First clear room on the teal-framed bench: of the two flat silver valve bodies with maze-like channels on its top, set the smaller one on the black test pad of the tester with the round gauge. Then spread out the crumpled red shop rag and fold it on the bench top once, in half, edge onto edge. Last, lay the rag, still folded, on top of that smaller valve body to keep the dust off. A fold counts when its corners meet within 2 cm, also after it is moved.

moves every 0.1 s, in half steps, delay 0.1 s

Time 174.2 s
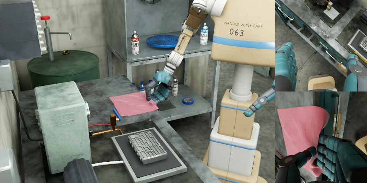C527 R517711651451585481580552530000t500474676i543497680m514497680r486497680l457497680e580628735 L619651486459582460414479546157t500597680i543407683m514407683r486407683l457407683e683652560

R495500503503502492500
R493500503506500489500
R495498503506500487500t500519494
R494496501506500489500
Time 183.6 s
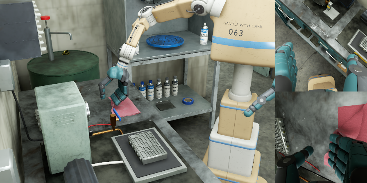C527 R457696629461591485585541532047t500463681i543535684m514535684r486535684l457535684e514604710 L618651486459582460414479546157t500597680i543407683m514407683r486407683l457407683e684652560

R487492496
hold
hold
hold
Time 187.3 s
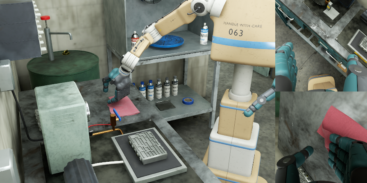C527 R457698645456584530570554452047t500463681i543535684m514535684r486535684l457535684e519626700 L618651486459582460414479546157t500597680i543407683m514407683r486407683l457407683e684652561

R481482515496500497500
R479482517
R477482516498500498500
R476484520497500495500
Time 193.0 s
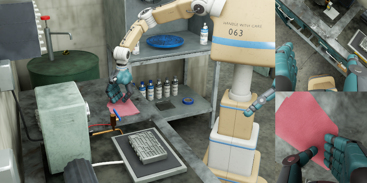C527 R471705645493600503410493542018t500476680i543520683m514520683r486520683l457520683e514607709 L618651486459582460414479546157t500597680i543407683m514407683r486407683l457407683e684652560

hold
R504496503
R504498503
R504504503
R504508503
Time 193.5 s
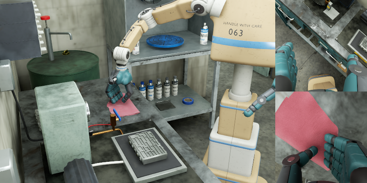C527 R471706645493600503410493542018t500476680i543520683m514520683r486520683l457520683e514607709 L618651486459582460414479546157t500597680i543407683m514407683r486407683l457407683e684652560

R502506502
R502506502
Rt500499501
hold
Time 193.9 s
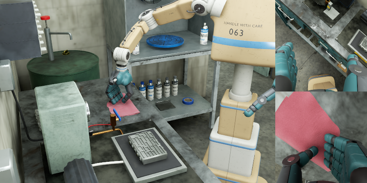C527 R471706645494600503410493542017t500478679i543520683m514520683r486520683l457520683e515609708 L619651486459582460414479546157t500597680i543407683m514407683r486407683l457407683e684652561

Rt500498502
hold
R499506504498500498500t500490502i500507500m500507500r500507500l500507500
R497506506497500493500t500486502i500509500m500509500r500509500l500509500
R495504507495500493500t500488502i500505500m500505500r500505500l500505500
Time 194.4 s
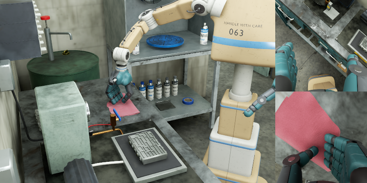C527 R471706645495600503409495542018t500478679i543521683m514521683r486521683l457521683e514609708 L619651486459582460414479546157t500597680i543407683m514407683r486407683l457407683e683652561

R497502506t500482502i500507500m500507500r500507500l500507500
R497502506t500486502i500503500m500503500r500503500l500503500
R499502506t500482501i500507500m500509500r500507500l500508500
R499502506t500486501i500504500m500506500r500504500l500505500
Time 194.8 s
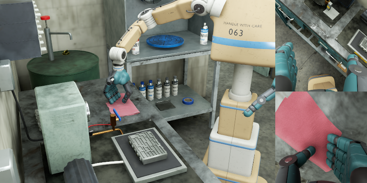C527 R469707646499600500409499542037t500466680i543530683m514530683r486530683l457530683e513607708 L618651486459582460414479546157t500597680i543407683m514407683r486407683l457407683e684652560

R499502506t500483501i500507500m500510500r500507500l500507500
R497502504m500507500l500505500
R497502504t500486500i500506500m500507500r500506500l500508500
R497502504t500487500i500506500m500506500r500507500l500509500
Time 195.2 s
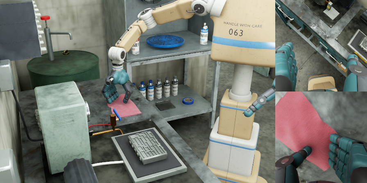C527 R468706646499600500409499542056t500455681i543537683m514537683r486537683l457537683e513607707 L619651486459582460414479546157t500597680i543407683m514407683r486407683l457407683e684652560

R499502506t500488499i500506500m500506500r500508500l500510500
R499500504500502500500t500488499i500506500m500507500r500508500l500509500
R497500506m500504500r500505500
R497500504500500502500t500491500i500505500m500505500r500508500l500509500
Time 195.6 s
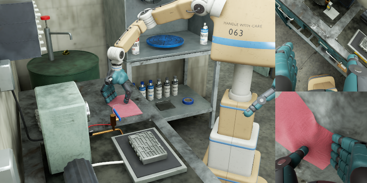C527 R467707647500600500410500543071t500446680i543543683m514543683r486543683l457543683e513607707 L618651486459582460414479546157t500597680i543407683m514407683r486407683l457407683e684652560

R497500506t500494500l500509500
R497502506t500494500i500506500m500506500r500510500l500512500
R495502507t500496500r500510500l500511500
R495502507t500493500i500506500m500506500r500513500l500514500
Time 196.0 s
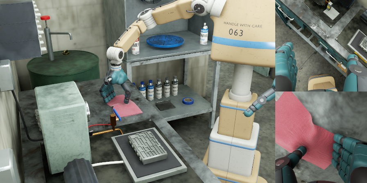C527 R466707647500600500410500543081t500441680i543548683m514548683r486548683l457548683e513608707 L619651486459582460414479546157t500597680i543407683m514407683r486407683l457407683e684652560

R495502505t500494500r500512500l500513500
R495502505t500492500i500505500m500505500r500514500l500516499
R497502508500500500500r500513500
R497502508t500490500i500505500m500505500r500515499l500517499
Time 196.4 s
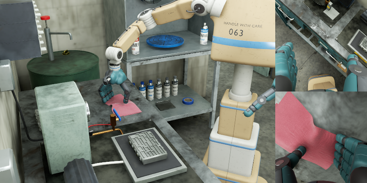C527 R465707647500600500409500542089t500440680i543554683m514554683r486554683l457554683e513608707 L618651486459582460414479546157t500597680i543407683m514407683r486407683l457407683e684652561

R495502507t500490500r500514499l500516499
Rt500491500i500503501m500503501r500514500l500516499
R497502506r500513500
R495502505t500491500i500503501m500503501r500515500l500516499
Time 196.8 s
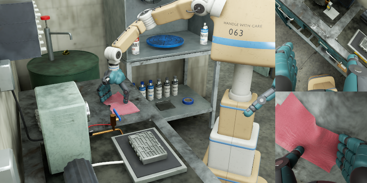C527 R463707648500600500409500542103t500434680i543563683m514563683r486563683l457563683e513608706 L618651486459582460414479546157t500597680i543407683m514407683r486407683l457407683e684652561

R495502505t500491499i500501500m500501500r500513499
R497502506t500488499i500502500m500502500r500515498l500516498
R497502504l500514498
R497502506498500500500t500487498i500502500m500502500r500515498l500516497
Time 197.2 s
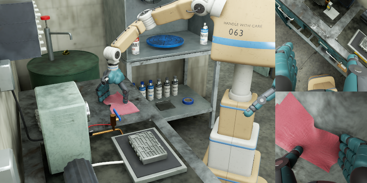C527 R462707649500600501409500542116t500428680i543570683m514570683r486570683l457570683e512608706 L618651486459582460414479546157t500597680i543407683m514407683r486407683l457407683e684652561

R499500504t500489499l500514498
R497500506t500490499i500500501m500500501r500503500l500504500
R497500504r500499501l500500501
R499500504t500494500i500500501m500500501r500500501l500501501
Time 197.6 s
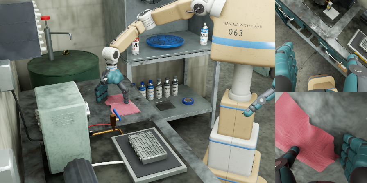C527 R461708650501600500409501542133t500418679i543577683m514576683r486577683l457577683e512608706 L618651486459582460414479546157t500597680i543407683m514407683r486407683l457407683e684652560

R497500504
R495502505t500496500i500503500m500503500r500504500l500505500
R495502505t500498501l500505500
R497494506t500501501i500502500m500502500r500503500l500505500
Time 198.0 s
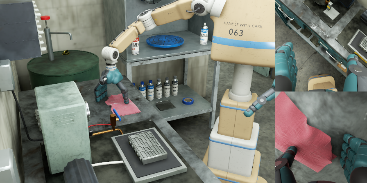C527 R460708650500600500409500542140t500411679i543577684m514577684r486577684l457577684e512609705 L619651486459582460414479546157t500597680i543407683m514407683r486407683l457407683e684652560

R497484506t500504502
R495472505t500505502
R497456504t500506501l500501500
R502458502t500505500r500499500l500499500
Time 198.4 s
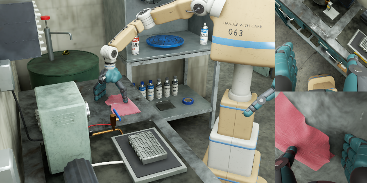C527 R458704651500600500409500542141t500413680i543580684m514580684r486580684l457580684e510603706 L618651486459582460414479546157t500597680i543407683m514407683r486407683l457407683e684652560

R504476503t500504500
hold
hold
hold
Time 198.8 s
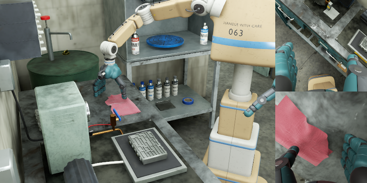C527 R458700651500600500409500542136t500417680i543579684m514579684r486579684l457579684e510600706 L619651486459582460414479546157t500597680i543407683m514407683r486407683l457407683e684652560

R506496499t500505500i500495500m500495500r500495500l500495500
R513496496t500511500i500489500m500489500r500489500l500489500
R515498494t500512500i500488500m500488500r500488500l500488500
R515498494t500511500i500488500m500488500r500488500l500488500
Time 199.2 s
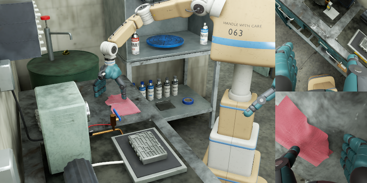C527 R459701651500600500409500542127t500421681i543575684m514575684r486575684l457575684e510600706 L618651486459582460414479546157t500597680i543407683m514407683r486407683l457407683e684652560

R515496496t500511500i500488500m500488500r500488500l500488500
R513496496500498500500t500511500i500488500m500488500r500488500l500488500
R513498494t500511500i500488500m500488500r500488500l500488500
R515498494t500511500i500488500m500488500r500488500l500488500
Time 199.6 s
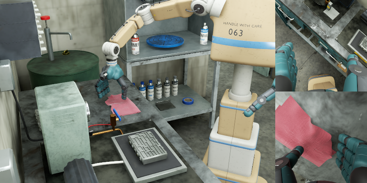C527 R461701649500600500409500542098t500435681i543558684m514558684r486558684l457558684e510601707 L618651486459582460414479546157t500597680i543407683m514407683r486407683l457407683e684652560

R515496496t500511500i500488500m500488500r500488500l500488500
R513496496t500512500i500488500m500488500r500488500l500488500
R513498496t500512500i500495500m500495500r500495500l500495500
R515498494500498500500t500511500i500495500m500495500r500495500l500495500
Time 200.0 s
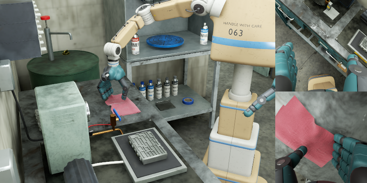C527 R464701648500600500409500542076t500444681i543546684m514546684r486546684l457546684e511601707 L618651486459582460414479546157t500597680i543407683m514407683r486407683l457407683e684652560

R515498496t500507499i500496499m500496499r500496499l500496499
R515498496t500501500i500498500m500498500r500498500l500498500
R515498496t500502500i500499500m500499500r500499500l500499500
R515496494t500512498i500495499m500495499r500495499l500495499
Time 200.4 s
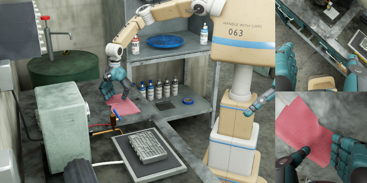C527 R466702646500600500409500541062t500453680i543541683m514541683r486541683l457541683e511602707 L618651486459582460414479546157t500597680i543407683m514407683r486407683l457407683e684652560

R513496494500500502500t500502500i500499500m500499500r500499500l500499500
R513498494500498502500t500501500i500501500m500501500r500501500l500501500
R515498496
R513496496
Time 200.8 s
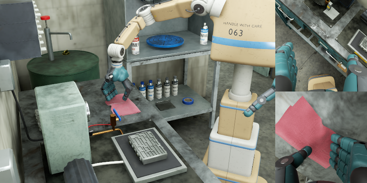C527 R468702645499600500408499540056t500457680i543540683m514540683r486540683l457540683e511602708 L618651486459582460414479546157t500597680i543407683m514407683r486407683l457407683e684652560

R513496496
R515498494
R515500494500498500500
R513502496
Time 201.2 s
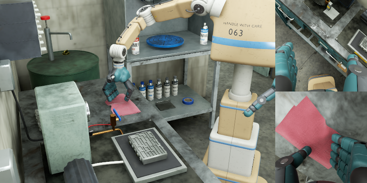C527 R471702644499600500408499540059t500456680i543541683m514541683r486541683l457541683e512603708 L618651486459582460414479546157t500597680i543407683m514407683r486407683l457407683e684652560

R509510497
R506514499
R504508501
R502500502
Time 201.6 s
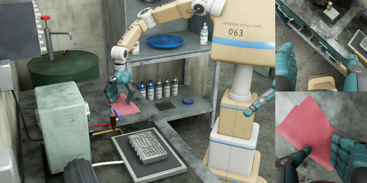C527 R472705643500600500408500539059t500456680i543541683m514541683r486541683l457541683e513608708 L618651486459582460414479546157t500597680i543407683m514407683r486407683l457407683e684652560

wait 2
R504496503
R504502503
R502508502t500497500i500503500m500503500r500503500l500503500
R500508502t500491500i500508500m500508500r500508500l500508500
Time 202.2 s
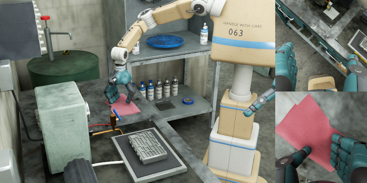C527 R472706643499600500408499539059t500456680i543541683m514541683r486541683l457541683e514608708 L618651486459582460414479546157t500597680i543407683m514407683r486407683l457407683e684652560

R497506504t500496500i500502500m500503500r500503500l500502500
R497504504t500491500i500506500m500507500r500507500l500506500
R497504506502500500500t500493500i500502500m500504500r500504500l500502500
R495502505t500487500i500508500m500511500r500511500l500509500
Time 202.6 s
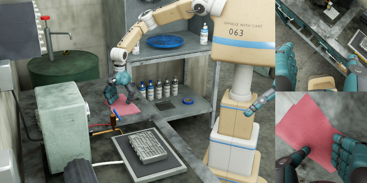C527 R472707643500600500408500539066t500453680i543545683m514545683r486545683l457545683e514609707 L619651486459582460414479546157t500597680i543407683m514407683r486407683l457407683e684652561

R497502506t500491501i500502501m500506501r500506501l500504501
R497502506t500486500i500507500m500512500r500512500l500510500
R499502504t500490501i500501500m500503500r500507500l500505500
R497502506t500484500i500506500m500507500r500513500l500511500
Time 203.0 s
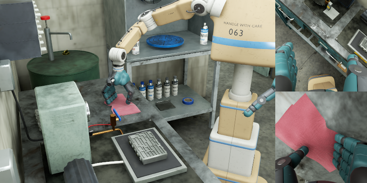C527 R470707644500600501408500539078t500447680i543551683m514551683r486551683l457551683e514610707 L618651486459582460414479546157t500597680i543407683m514407683r486407683l457407683e684652561

R497502506t500489500i500502500m500503500r500503500l500504500
R497502506500500502500t500484499i500507500m500509500r500509500l500510500
R497502504t500488499i500503500m500507500r500507500l500507500
R495502505t500485499i500508500m500513500r500513500l500514500
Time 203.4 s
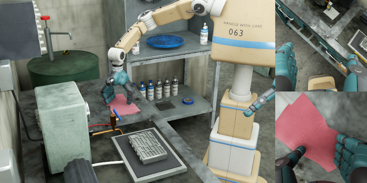C527 R469707644501600500408500539094t500436680i543556683m514556683r486556683l457556683e513609706 L619651486459582460414479546157t500597680i543407683m514407683r486407683l457407683e684652560

R497502506t500488499i500505500m500510500l500511500
R497502506t500483498i500509500m500517499r500517499l500517499
R495502505t500486499i500505500m500513499r500514499l500514499
R495502505t500480497i500511499m500519498r500520498l500520498
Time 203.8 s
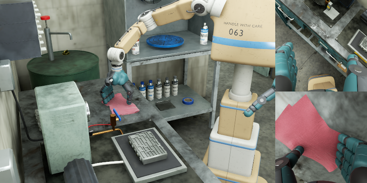C527 R468707645500600500408500539103t500433680i543561684m514561684r486561684l457561684e513610706 L619651486459582460414479546157t500597680i543407683m514407683r486407683l457407683e684652561

R495502505t500483497i500508499m500516498r500516498l500517498
R495504505t500476496i500514499m500522497r500522497l500523497
R495504505500500500500t500477496i500510499m500518497r500518497l500519497
R495502507t500470494i500516498m500524496r500524496l500525496
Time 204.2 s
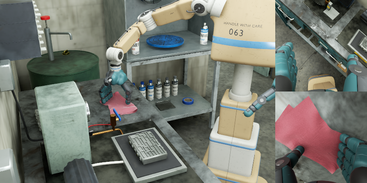C527 R466707645501600500408501539106t500434681i543566684m514566684r486566684l457566684e513610706 L619651486459582460414479546157t500597680i543407683m514407683r486407683l457407683e684652561

Rt500471494i500511498m500519496r500520496l500520496
R497504508t500463491i500517497m500525495r500525495l500526495
R495504507t500463491i500513497m500521495r500522495l500522495
R495502507500500502500t500456488i500520497m500528494r500528494l500528494
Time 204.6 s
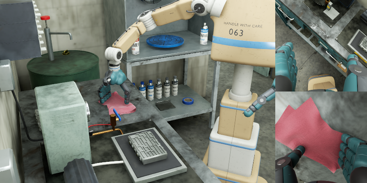C527 R465707645501600500408501539109t500436682i543570684m514570684r486570684l457570684e513609705 L618651486459582460414479546157t500597680i543407683m514407683r486407683l457407683e684652561

R497502506t500464489i500507499m500514497r500519495l500520495
R497498504t500496499i500495502m500497501r500499501l500499501
R499496504t500507504i500495503m500495503r500496503l500496503
R499498504t500508506i500498503m500498503r500499503l500498503
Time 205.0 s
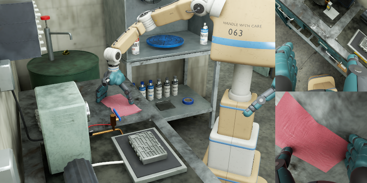C527 R463708646501600500408501539156t500400674i543590681m514590681r486590681l457590681e513610705 L618651486459582460414479546157t500597680i543407683m514407683r486407683l457407683e684652560

R497500506t500508505i500498502m500498503r500498503l500498502
R495502505t500501503i500503501m500503502r500503502l500503501
R495500505r500503501
R495492505t500500502m500504501r500504501
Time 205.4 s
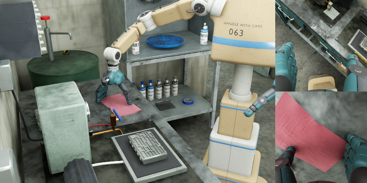C527 R462707647500600500408500539155t500407679i543588684m514588684r486588684l457588684e513610705 L619651486459582460414479546157t500597680i543407683m514407683r486407683l457407683e684652560

R495480505
R497464506m500501500r500501500
R499454504m500499500r500499500
R504466503
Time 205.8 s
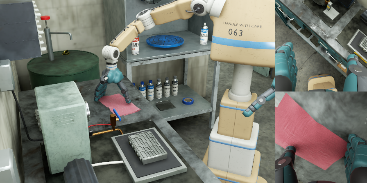C527 R461704648501600500408500539156t500406681i543591684m514591684r486591684l457591684e511606705 L618651486459582460414479546157t500597680i543407683m514407683r486407683l457407683e684652560

hold
hold
hold
R507496497500484500500t500502500i500498500m500498500r500498500l500498500
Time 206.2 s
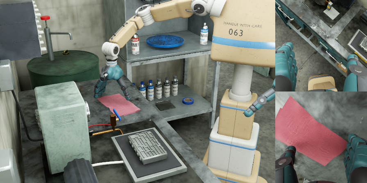C527 R461701648501600500408501539156t500407681i543590684m514590684r486590684l457590684e510602706 L619651486459582460414479546157t500597680i543407683m514407683r486407683l457407683e684652560

R513496492500468500500t500507500i500492500m500492500r500492500l500492500
R520498487500456502500t500511500i500489500m500489500r500489500l500489500
R523498486500450502500t500510499i500489499m500489499r500489499l500489499
R523498486500448502500t500509499i500496499m500496499r500496499l500496499
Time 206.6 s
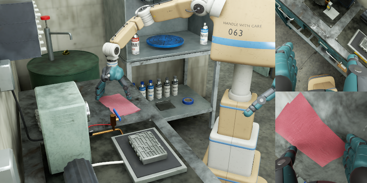C527 R463701646500600500402500519145t500412681i543583684m514583684r486583684l457583684e510602706 L618651486459582460414479546157t500597680i543407683m514407683r486407683l457407683e684652560

R521498485500448502500t500502499i500496500m500496500r500496500l500496500
R520500487500448500500t500503499i500497500m500497500r500497500l500497500
R520498487500450500500t500502500i500498500m500498500r500498500l500498500
R520498487500452502500t500510502i500495501m500495501r500495501l500495501
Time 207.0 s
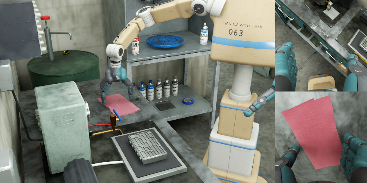C527 R467702642500600500402500480132t500419681i543577684m514577684r486577684l457577684e511604706 L618651486459582460414479546157t500597680i543407683m514407683r486407683l457407683e684652560

R518500489500456502500t500502500i500499500m500499500r500499500l500499500
R513504494500470500500t500509502i500496501m500496501r500496501l500496501
R509508495500484500500t500498499i500501500m500501500r500501500l500501500
R507514497500492500500
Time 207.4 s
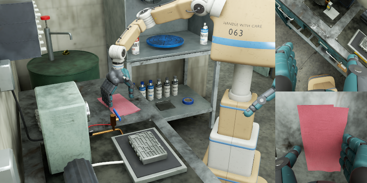C527 R470703640499600500414499449122t500425682i543573684m514573684r486573684l457573684e512608706 L619651486459582460414479546157t500597680i543407683m514407683r486407683l457407683e684652560

R504516499i500502499m500502499r500502499l500502499
R504508503
R504500503
hold
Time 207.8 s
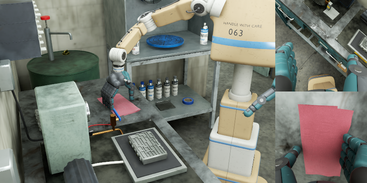C527 R470706639500600499415500447126t500423681i543575684m514575684r486575684l457575684e513611705 L618651486459582460414479546157t500597680i543407683m514407683r486407683l457407683e684652560

hold
R504498503
R505502505
R507506505
R506504503
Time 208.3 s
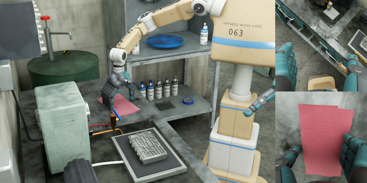C527 R471707640500600499415499448127t500422680i543575683m514575683r486575683l457575683e514612705 L618651486459582460414479546157t500597680i543407683m514407683r486407683l457407683e684652560

R504502501t500501500i500499500m500499500r500499500l500499500
Rt500508501i500496501m500496501r500496501l500496501
Rt500515502i500493501m500493501r500493501l500493501
Rt500520502i500491501m500491501r500491501l500491501
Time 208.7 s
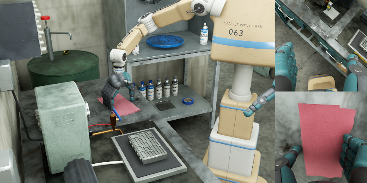C527 R471707640500600500415500448125t500423680i543574684m514574684r486574684l457574684e514613705 L619651486459582460414479546157t500597680i543407683m514407683r486407683l457407683e684652561

R502502502t500522502i500491501m500491501r500491501l500491501
Rt500523500i500490500m500490500r500490500l500490500
R500502500t500516500
R500502500t500492498i500502499m500502499r500502499l500502499
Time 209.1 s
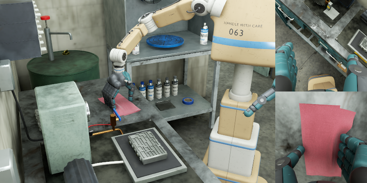C527 R471707640500600500415501447102t500437682i543565684m514565684r486565684l457565684e514613705 L619651486459582460414479546157t500597680i543407683m514407683r486407683l457407683e684652561

R502500500t500490498i500502499m500502499r500502499l500502499
Rt500488498i500503499r500503499l500503499
Rt500491499
Rt500493499
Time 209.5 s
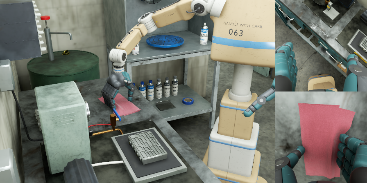C527 R471707640500600500415500448104t500435680i543564683m514564683r486564683l457564683e514612705 L618651486459582460414479546157t500597680i543407683m514407683r486407683l457407683e684652560

R504498501t500502500i500499500m500499500r500499500l500499500
Rt500510501i500496501m500496501r500496501l500496501
Rt500519501i500493501m500493501r500493501l500493501
R502500500t500526500i500490501m500490501r500490501l500490501
